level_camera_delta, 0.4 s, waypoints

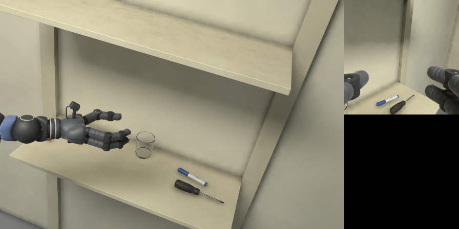R -61 609 841, 93 7 36, 36 -2 -93, 84, tips 0 -60 177, 15 46 176, -15 46 176. Camera 940, 9 53 84, 99 -17 0

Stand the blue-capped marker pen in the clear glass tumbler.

R548560545473498503472t500518493i500488485m500488485
